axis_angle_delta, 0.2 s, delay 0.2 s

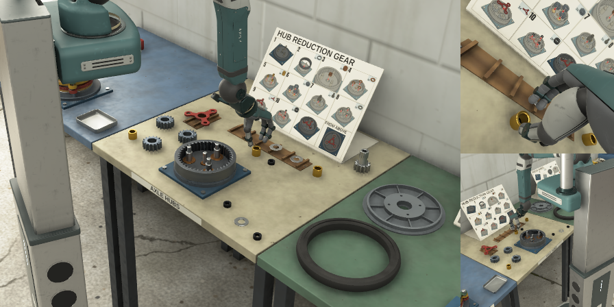R 553 131 52, 0 0 -100, 97 23 0, 33, tips 15 23 124, 24 71 125, 6 71 125. Base. Camera -263 -1368 1084, 37 76 -54, 91 -42 3

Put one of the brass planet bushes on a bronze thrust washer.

position: -0.1 -0.2 -2.4; rotation: -0.02 0.03 -1.00 0.5; gripper: 3.3; thumb: 0.0 -0.1 0.0; index: 0.0 0.0 0.0; middle: 0.0 0.0 0.0
